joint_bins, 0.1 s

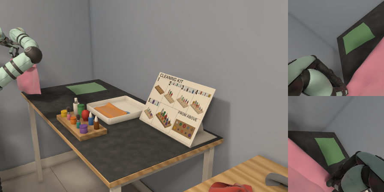R joints 135 64 -74 104 126 -112 106, 538 -104 1092, 0 0 -100, 100 0 0, 0, tips 9 42 100, 17 33 102, 4 52 103. L joints 135 63 -73 104 126 -112 107, 537 93 1091, 1 0 -100, -100 1 -1, 0, tips 15 -28 104, 17 -35 103, 6 -38 105. Torso joints 110. Base. Camera -579 -1677 1461, 79 52 -32, 55 -84 0

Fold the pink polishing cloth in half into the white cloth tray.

128 128 128 128 128 128 128 1 128 128 128 128 128 128 128 128 128 128 128 128 128 128 128 128 0 128 128 128 128 128 128 128 128 128 128 128 128 128
